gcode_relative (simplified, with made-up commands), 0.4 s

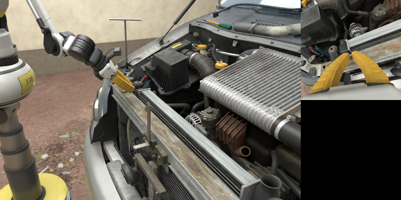R 670 -199 1080, 60 36 -72, 34 -92 -18, 7. Camera 755 -1155 1480, -1 90 -43, 100 1 0

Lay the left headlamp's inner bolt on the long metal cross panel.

G91 G1 X9.1 Y-21.9 Z-17.9 A-4.5 B-12.2 C4.5 S7.1
